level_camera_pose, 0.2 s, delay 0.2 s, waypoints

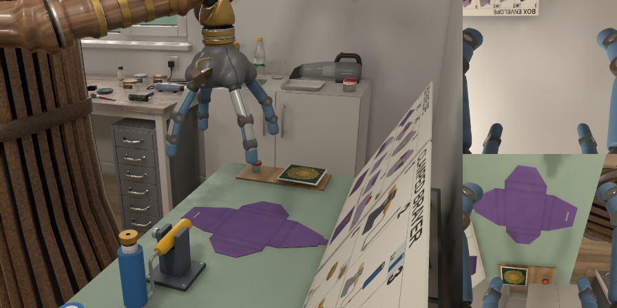R -20 280 853, 3 100 2, -44 -1 90, 195, tips 0 -110 179, 109 0 179, 0 109 179, -109 0 179. L 245 -135 1208, 61 59 -53, -1 67 74, 195, tips 0 110 179, 110 0 179, 0 -110 179, -110 0 179. Base. Camera 475, -1 35 94, 100 2 0
R495570463503600502456499590195t500500500i500500500m500500500r500500500 L561466552561559447499567574195t500500500i500500500m500500500r500500500 B500500500

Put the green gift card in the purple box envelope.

L561466554561561450508558581195 B500499500
